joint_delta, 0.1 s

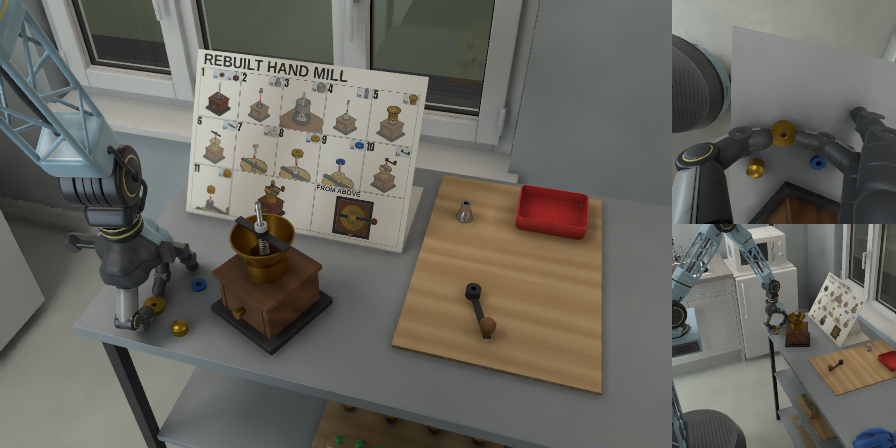R joints -19 38 -2 117 2 20 6, 631 182 10, 8 2 -100, 98 17 8, 25, tips 0 -26 158, 30 95 176, 0 23 160, -30 95 176. Torso joints 521. Base. Camera 107 -351 769, 70 28 -66, 35 -94 -3

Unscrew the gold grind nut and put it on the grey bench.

R502503501496500505499486t500503499i500500500m500495498r500500500 B500500500
